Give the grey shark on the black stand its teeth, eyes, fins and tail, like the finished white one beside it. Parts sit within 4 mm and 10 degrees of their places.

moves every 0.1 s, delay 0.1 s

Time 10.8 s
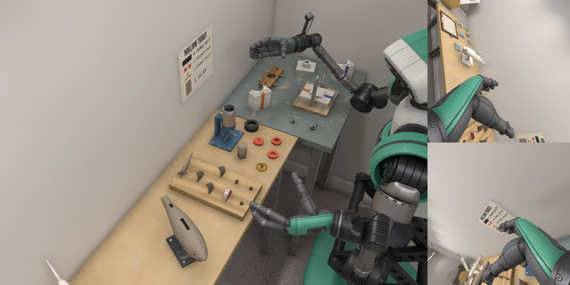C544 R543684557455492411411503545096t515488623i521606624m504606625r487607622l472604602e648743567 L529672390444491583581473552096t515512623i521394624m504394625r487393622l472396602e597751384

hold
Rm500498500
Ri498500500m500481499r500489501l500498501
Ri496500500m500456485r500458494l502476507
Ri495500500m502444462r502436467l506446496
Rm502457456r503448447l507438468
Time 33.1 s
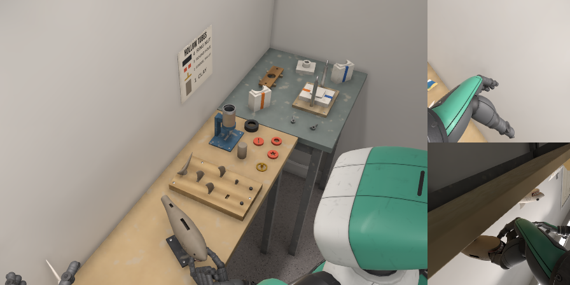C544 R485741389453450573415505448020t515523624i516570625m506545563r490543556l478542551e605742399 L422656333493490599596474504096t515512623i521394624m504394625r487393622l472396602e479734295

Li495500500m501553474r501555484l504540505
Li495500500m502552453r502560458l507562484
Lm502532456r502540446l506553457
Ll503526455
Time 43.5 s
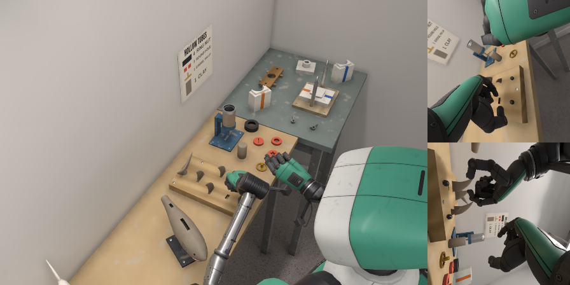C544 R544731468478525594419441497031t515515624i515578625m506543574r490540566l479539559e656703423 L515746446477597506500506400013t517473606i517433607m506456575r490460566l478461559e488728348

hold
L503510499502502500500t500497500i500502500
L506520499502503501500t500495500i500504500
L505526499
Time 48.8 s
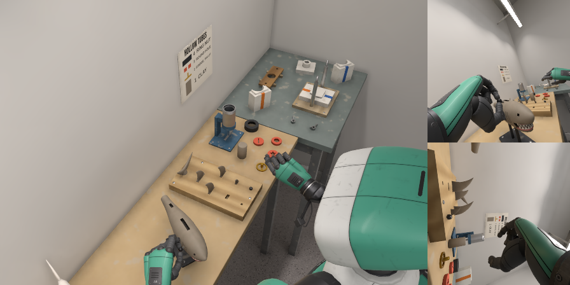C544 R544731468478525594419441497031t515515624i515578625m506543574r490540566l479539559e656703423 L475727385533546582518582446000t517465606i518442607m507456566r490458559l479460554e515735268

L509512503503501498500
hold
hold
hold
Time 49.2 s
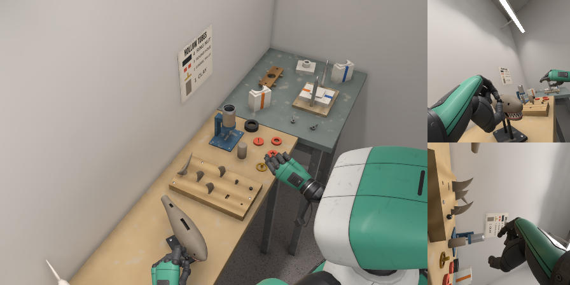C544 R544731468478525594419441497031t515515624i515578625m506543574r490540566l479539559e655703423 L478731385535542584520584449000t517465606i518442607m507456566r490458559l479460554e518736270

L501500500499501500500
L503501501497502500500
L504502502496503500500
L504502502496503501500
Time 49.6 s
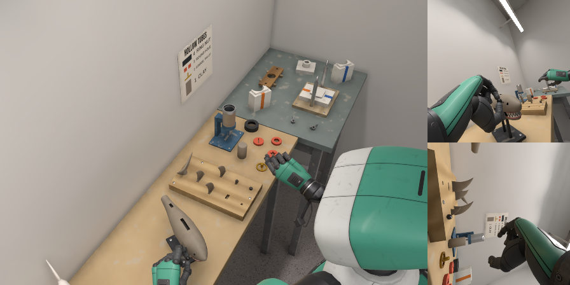C544 R544731468478525594419441497031t515515624i515578625m506543574r490540566l479539559e656703423 L479731385536545582519582446000t517465606i518442607m507456566r490458559l479460554e516736269

L503502501497502501500
L503501502
L503502502
L503501503e497500500
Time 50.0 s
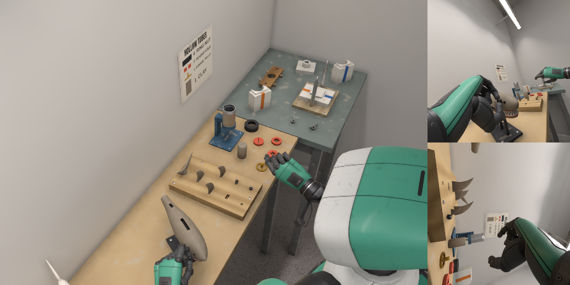C544 R544731468478525594419441497031t515515624i515578625m506543574r490540566l479539559e656703423 L481732386537548580517581444000t517465606i518442607m507456566r490458559l479460554e514735268

L502502503
L502502504
L502502504
L500500500
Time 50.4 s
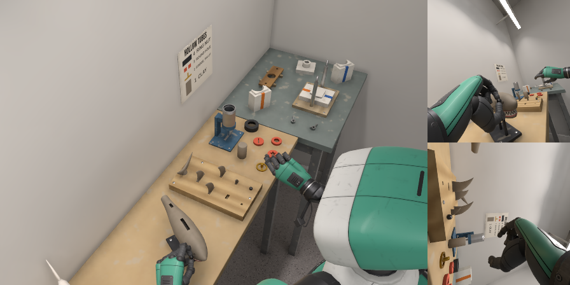C544 R544730468478525594419441497031t515515624i515578625m506543574r490540566l479539559e656703423 L481733387537547580517581444000t517464605i518442607m507456566r490458559l479460554e514735269

hold
hold
hold
hold
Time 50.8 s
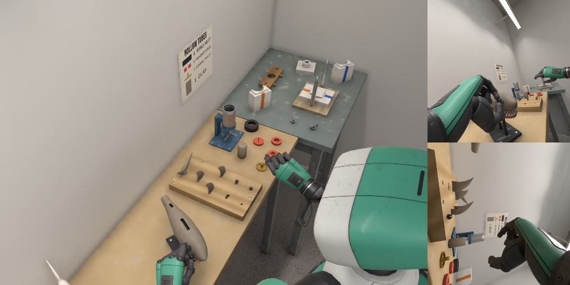C544 R544731468478525594419441497031t515515624i515578625m506543574r490540566l479539559e656703423 L481733387537548580517581444000t517464606i518442607m507456566r490458559l479460554e514735268

hold
hold
L499499498
L498498497
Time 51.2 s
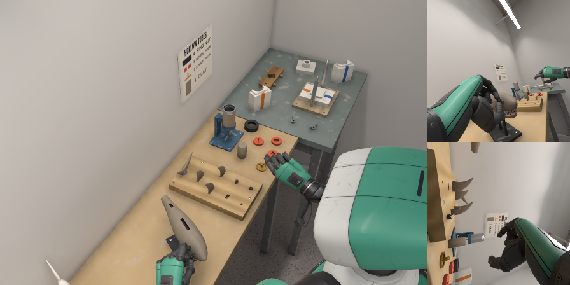C544 R544731468478525594419441497031t515515624i515578625m506543574r490540566l479539559e656703423 L481733387537548580517581444000t517464606i518442607m507456566r490458559l479460554e514735268

L497496495
L496496494
hold
hold
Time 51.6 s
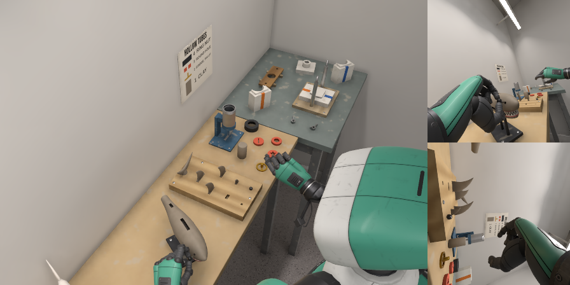C544 R544731468478525594419441497031t515515624i515578625m506543574r490540566l479539559e656703423 L480732385537547580517581444000t517465606i518442607m507456566r490458559l479460554e514735267

L500500500
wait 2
L500500500500499501500
L501500500500497502500
L502500501500494503500
L502500501500493504500
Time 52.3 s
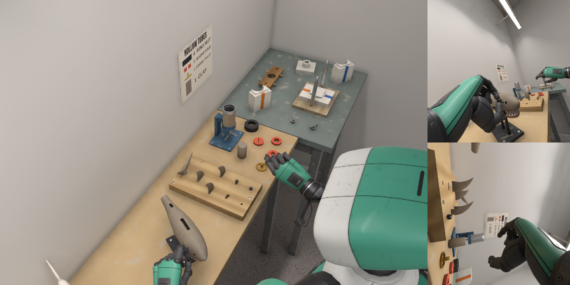C544 R544731468478525594419441497031t515515624i515578625m506543574r490540566l479539559e656703423 L480732385534548581517581444000t517465606i518442607m507456566r490458559l479460554e516735267

L502501501500494503500
L502501501
L502502502
L502502503
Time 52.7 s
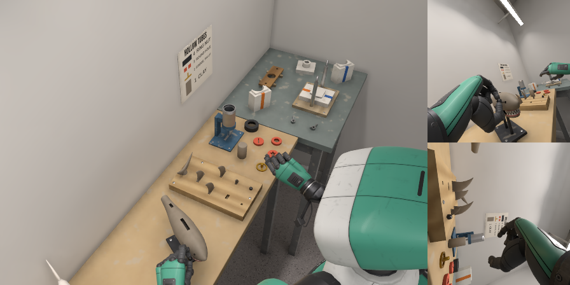C544 R544731468478525594419441497031t515515624i515578625m506543574r490540566l479539559e656703423 L480732385527549583518582446000t517465606i518442607m507456566r490458559l479460554e519735267

L502502504
L502501504
L503502504
L503502503
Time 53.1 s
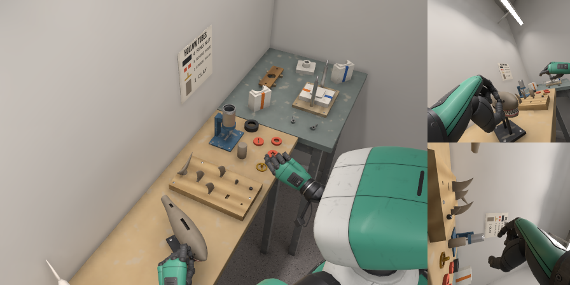C544 R544731468478525594419441497031t515515624i515578625m506543574r490540566l479539559e656703423 L481733387527549583518582446000t517464606i518442607m507456566r490458559l479460554e519735267

L503502503
L503502504
L503502504
L502502503
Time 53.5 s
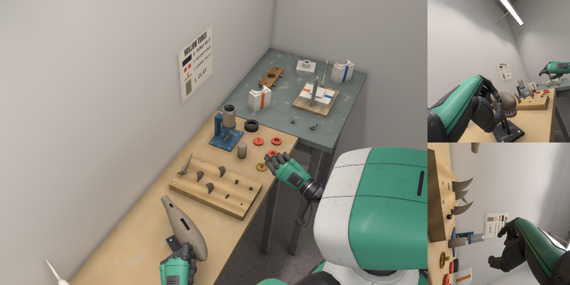C544 R544731468478525594419441497031t515515624i515578625m506543574r490540566l479539559e656703423 L482734388527549583518582446000t517464606i518442607m507456566r490458559l479460554e519736268

L502501502
L500500500t501497498i500502500
hold
hold
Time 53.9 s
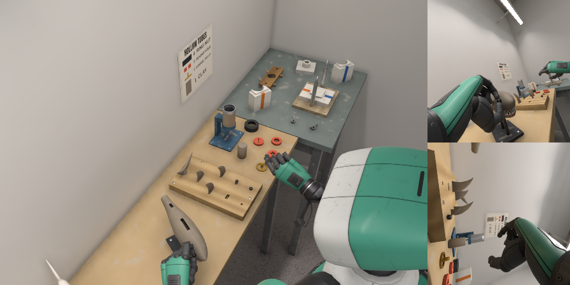C544 R544731468478525594419441497031t515515624i515578625m506543574r490540566l479539559e656703423 L482734389528549583518582446000t517464606i518442608m507456566r490458559l479460554e519736268

hold
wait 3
Rt500498501i500504501
Rt499490501i499512501
Rt500481500i500521500
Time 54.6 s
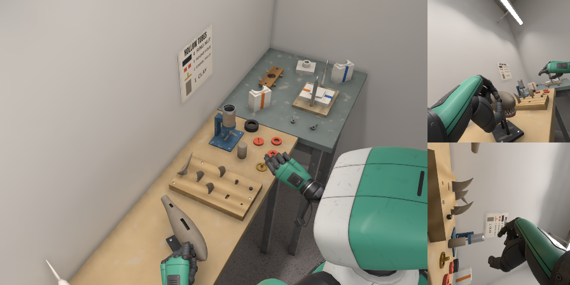C544 R544731468478525594419441497036t515512625i515583626m506543574r490540566l479539559e656703423 L482734389528549583518582446000t518464605i518442608m507456566r490458559l479460554e519736268

Rt500477498i500522498
Rt500482497i500516497
Rt500490498i500507498
hold
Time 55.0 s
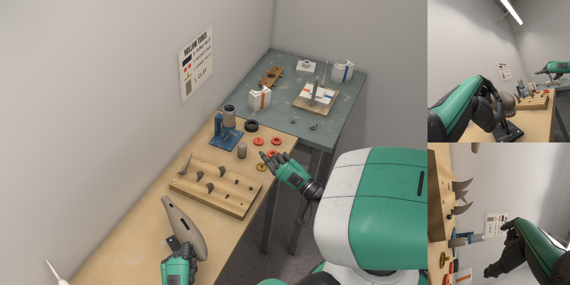C544 R544731468478525594419441497070t515489623i515605624m506543574r490540566l479539559e656703423 L482734389528549583518582446000t518464605i518442608m507456566r490458559l479460554e519736268

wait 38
Lt500498499i500503499
hold
hold
hold
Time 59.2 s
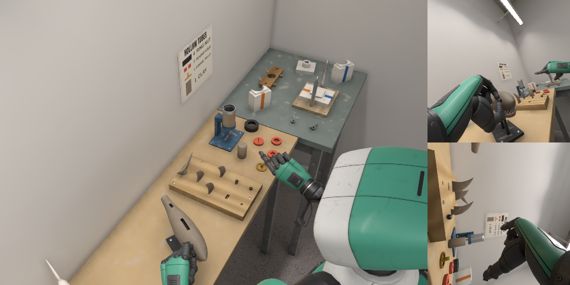C544 R544731468478525594419441497071t515488623i515604624m506543574r490540566l479539559e656703423 L482734389528549583518582446000t517464606i518442608m507456566r490458559l479460554e519736268

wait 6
R497502499498499499500t500510501i500495501 L500500499t500499500i500502500
R493505498496498497500t500516501i500489501 L500499499t500499500i500501500
R489507497493497494500t500515499i500488501 Lt500501500i500499500
R488507496490496492500t500512493 Lt500502500i500498500
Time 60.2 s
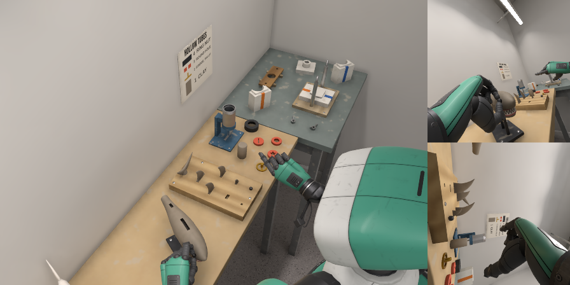C544 R543732467477529593418443498055t515499624i515595626m506543574r490540566l479539559e655703423 L482734389528549583518582446001t517465606i518442608m507456566r490458559l479460554e519736268

R488506496488494491500t501513485i500492491 Lt500503500i500497500
R490506497487494491500t501511485i500490486 L499499498t500503500
R492505498487493491500t501510489i501489483 L497495492t500505500i499495499m500500503r500500502l500500502
R493505498487493491500t501511495i501490489 L494491487499500501500m500501505r500501504l500501503
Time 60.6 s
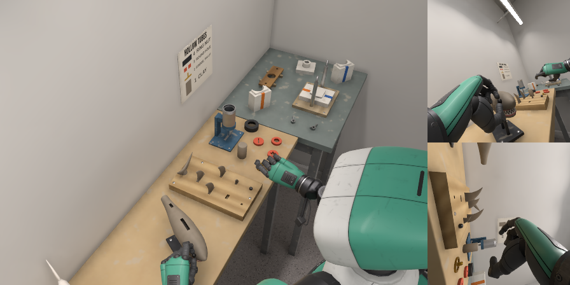C544 R538736466476546585411454500033t516515610i515582615m506543574r490540566l479539559e654700425 L482733388527549583518582446005t517468606i518439608m507456566r490458559l479460554e520735268

R493504498487493490500t501508498i502490495 L486487486496499501500i499496500m500500506r500501505l500502503
R493504498487494491500i501490499 L477486489491498502500t500502500i500497500m500500505r500502503l501501503
R493504498486494491500t500501500i501495500 L466488496487495503500t500504500i500496500r500500502
R494505499486493491500t500499500i501495500 L460492502485492503500t500504501r500500502
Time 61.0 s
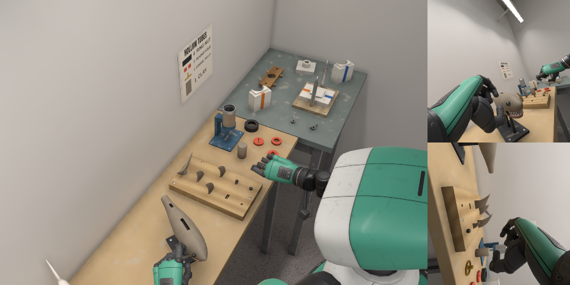C544 R535738465475563573406465498018t517524606i517570608m506543574r490540566l479539559e653696428 L475729383525556579518578439011t517471606i517434608m507456573r490460564l479461558e510730262

R494505499486493491500t500499500i500498500 L459496504486489502500l500500501
R494505500486493492500t500502500i500498500 L461499503487486501500m500500501
R493505499486493492500t500504500 L465501501490483499500
R493506499486493492500t500502499i501497499m500500499r500500499 L468502500493482498500
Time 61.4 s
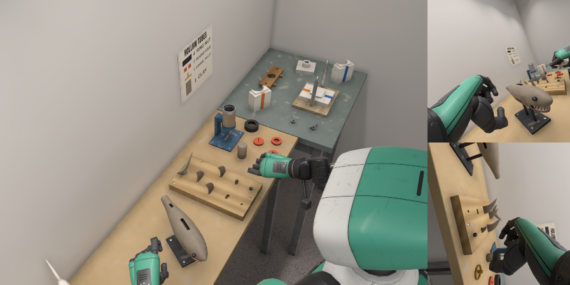C544 R533741464477578558403476495016t517524607i517567608m506543574r490540566l479539559e649692432 L459729384512571570526565429016t517475607i518431607m506456574r490460566l479461559e493720258

R493507498486492491500t500501500i500499500m500501500r500499500 L471503499496482496500
R492507498486492491500t500502499i500497499r500500499 L471504499498481495500
R491508499487492492500t500501500i499501500m500500501r500500501 L471504499499481493500
R490510499487493492500e479496511 L471504500500481492500
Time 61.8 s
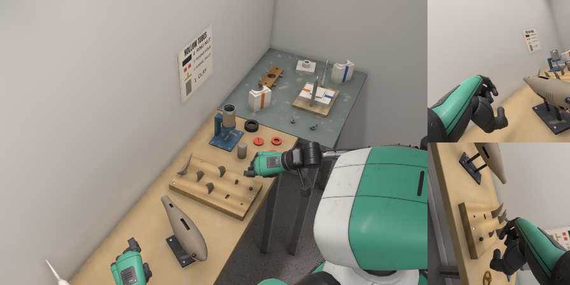C544 R530744463482590540402486488013t517527606i518565607m506544574r490540566l479539559e643690436 L446730384499574568547560435016t517475607i518431607m506456574r490460566l479461559e495725262

R490512499488493493500 L470502501500483492500
R490512499489494494500 L470501502500485493500e508525531
R493512499492495495500 L475500502500489495500e502518525
R496510499495497497500r500500499 L482500501500492497500e500511518
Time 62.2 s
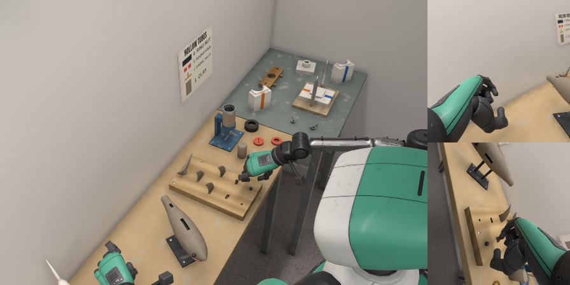C544 R527748462487596526402492481013t517527606i517566607m506543575r490540567l479539560e637690439 L436730384493574567564555446016t517475607i518431607m506456574r490460566l479461559e498733270

R499506499497498498500 L490500500e499505509
hold
L500500499500500500500
hold
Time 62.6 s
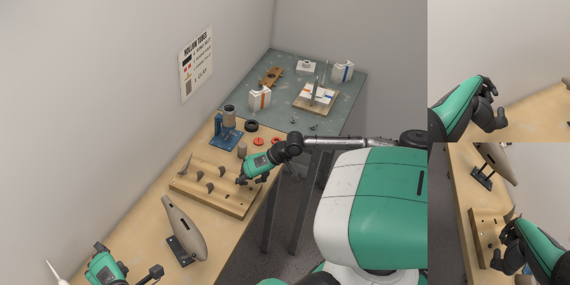C544 R525751461490597520403494478013t517527606i517566607m506543575r490540566l479539560e634691440 L430730385490574566569553451016t517475607i518431607m506456574r490460566l479461559e498736275

hold
R501510502t501505500i501495500
R501518502500500501500
R500520501
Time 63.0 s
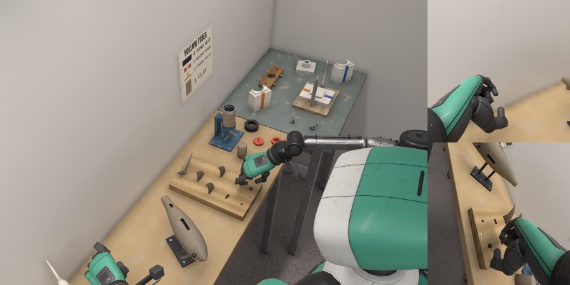C544 R526753462490597520403494478010t517529606i518564608m506543575r490540566l479539560e633692439 L431730385490574566569553451016t517475607i518431607m506456574r490460566l479461559e498736275

R500514500t500499500i500499500m500500499
R500509500t500501499i500498499m500500497r500500498l500500498
R500505500t500501500i499500500m499500500r500500501l501500500
Rt500501500i500498500m499500500r499500500
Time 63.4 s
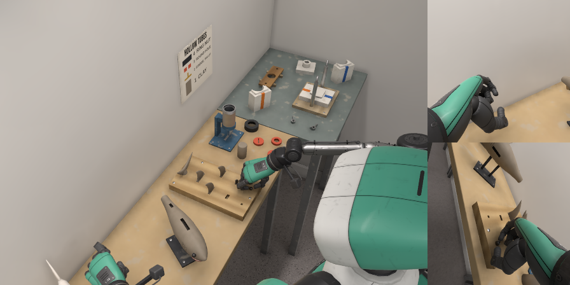C544 R526758462489597521403493478006t518531605i518561607m506543573r490540565l479539559e633694439 L431730385490574566569553451016t517475607i518431607m506456574r490460566l479461559e498736275

Rt500501500i500498500m500500498r500501498l500501498
Rt500502501i500498500m500500501r500500501l500500501
Rt500504501i500496500r500500501l500500501
Ri500496501
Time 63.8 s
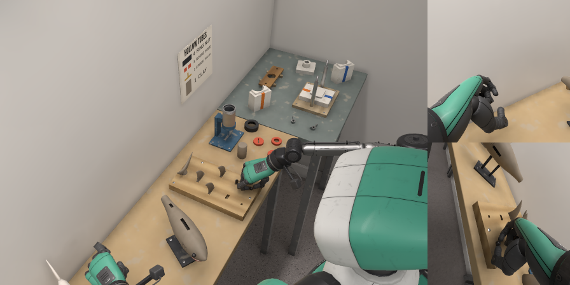C544 R526758462489597521403494478003t517533605i518559607m506543573r490540565l479539559e633694439 L431730385490574566569553451016t517475607i518431607m506456574r490460566l479461559e498736275

Rt500503501i500496501
Rt500500499i500499499
Rt501501498i501498498m500500498r500500497l500500498
Rm500500497
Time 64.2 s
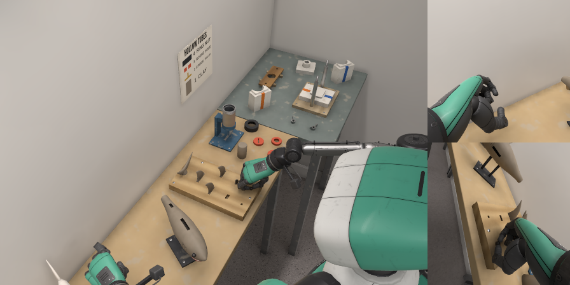C544 R525758462489597521403493478001t517535606i518558608m506543574r490540566l479539560e633694439 L431730384490574566569553451016t517475607i518431607m506456574r490460566l479461559e498736275

Rt501503499i501497499r500500497l501500497
Rm500500497r500500497
Rm500500497r500500497l501501498
R500500499m500500497l500500498
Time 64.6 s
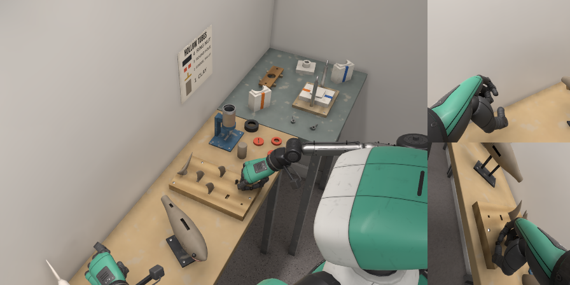C544 R525758462489597521403493478000t518535605i519557607m506543570r490540562l479540556e633694439 L431730384490574566569553451016t517475607i518431607m506456574r490460566l479461559e498736275

R500499499
R500498499i500497499m500501498r500501498l500501498
R501496500
R501495500
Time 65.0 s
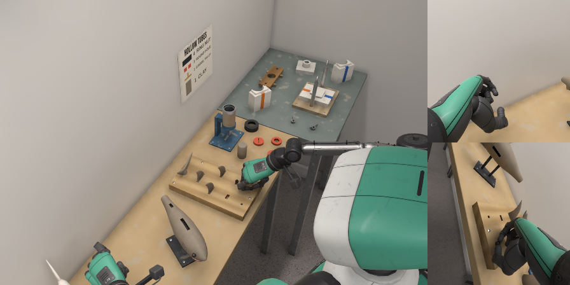C544 R525758462489597520403494478001t518535606i519557607m506544567r490541560l479541554e633693439 L431731385490574566569553451016t517475607i518431607m506456574r490460566l479461559e498736275

hold
hold
Rm500500499r500501499
hold
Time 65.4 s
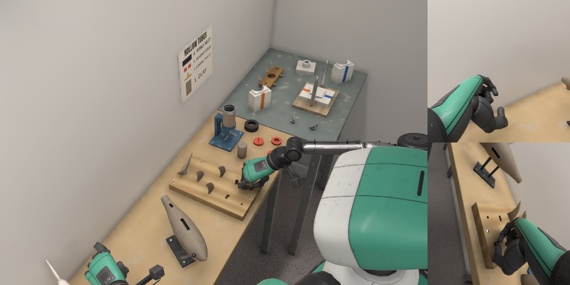C544 R526757462489597520403494478000t518535606i519557607m506544567r490541559l479541554e633693439 L431730385490574566569553451016t517475607i518431607m506456574r490460566l479461559e498736275

hold
R500501500
R500503500
R500504500
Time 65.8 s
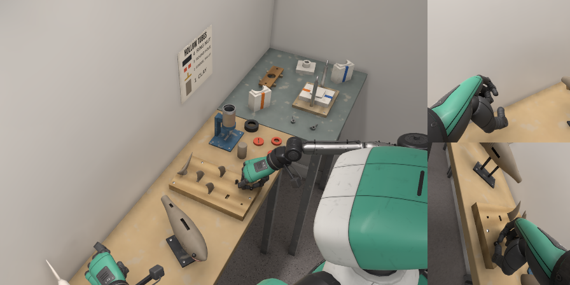C544 R525757462489597521403493478000t518535606i519557607m506544566r490542559l479541554e633693439 L431730385490574566569553451016t517475607i518431607m506456574r490460566l479461559e498736275

R500504500i500498499
Rt500501500i500499500
Rt500499500i500501500
Rt500498500i500502500
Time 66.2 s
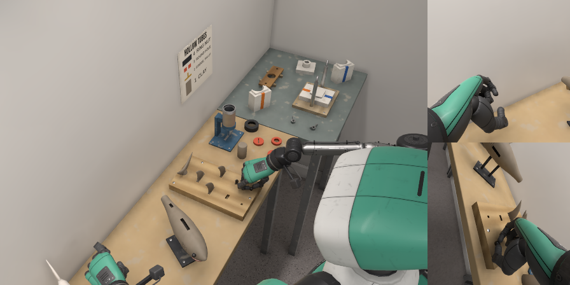C544 R525758462489597521403493478000t518535605i519557607m506544566r490542559l479541554e633694439 L431730384490574566569553451016t517475607i518431607m506456574r490460566l479461559e498736275

Rt500497500i500503500
Rt500497500i500503500
Rt500494502i499507500m500500501r500500501l500500501
R500499499t500492501i499508500m500499504r500500503
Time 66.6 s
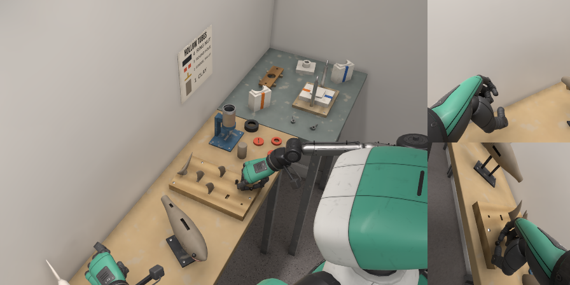C544 R525758462489597520403494478006t517532605i518561607m506544566r490542559l479541554e633694439 L431731385490574566569553451016t517475607i518431607m506456574r490460566l479461559e498736275

R500498500t500491502i499505501m500500506r500500504l500499502
R500497500t500493501m500500506
R500495500m500500504l501498503
R500492500t500501500r500500502l501499504
